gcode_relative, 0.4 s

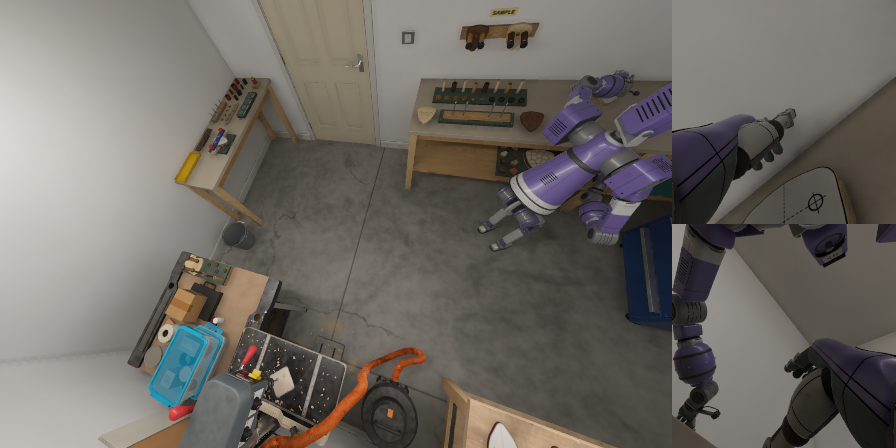R 332 -4 129, 81 59 0, 0 1 100, 96, tips 15 -12 123, 21 106 124, 4 106 125, -13 107 122. L 725 446 119, 34 31 -89, -66 -59 -46, 0, tips 64 -96 80, 23 -81 105, 4 -84 111, -13 -79 106. Base. Camera -1166 -368 1553, -6 43 -90, 92 -33 -21

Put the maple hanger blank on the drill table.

T1 G91 G1 X-0.5 Y1.0 Z0.4
T2 G91 G1 X0.8 Y0.8 Z-13.3
